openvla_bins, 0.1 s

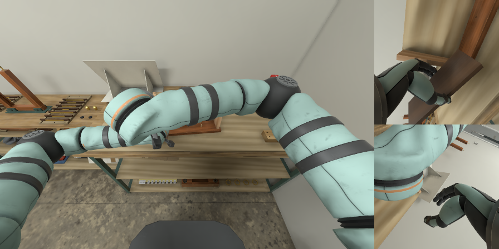R -96 -80 401, 42 -32 85, -90 -24 36, 38, tips 13 14 104, 18 65 105, 4 65 105. L -165 26 596, -46 45 76, -7 84 -54, 55, tips 12 -6 104, 19 -73 106, 3 -73 105. Base. Head 0 42. Camera 581, 0 -69 -73

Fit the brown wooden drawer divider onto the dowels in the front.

128 128 128 128 128 128 122 128 128 128 128 128 128 128 128 128 138 124 124 133 120 138 127 128 128 128 128 128 128 128 128 128 128 128 128 128 128
